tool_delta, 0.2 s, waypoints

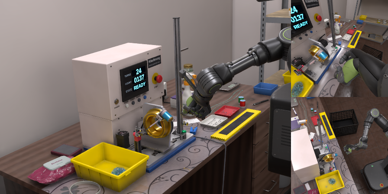R 113 537 1343, -61 78 11, 48 26 84, 5, tips 19 35 95, 22 63 96, 6 50 69, -12 46 62, -26 44 57. Camera 763, -2 32 95, 100 6 0

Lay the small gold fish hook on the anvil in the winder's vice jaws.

R485511515484492508505t499497502i499505502m500500502r500500502l500500502
